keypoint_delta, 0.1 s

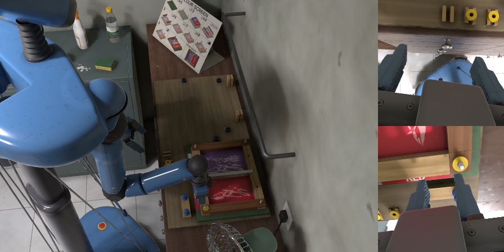R 42 1449 824, 5 100 0, 19 -1 -98, 38. L -209 1441 1097, 57 82 0, 0 1 -100, 94. Base. Camera 1547, 0 77 63, 100 0 0

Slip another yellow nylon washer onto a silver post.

R476507539497500502495501502 L500500500500500500500500500 B500500500
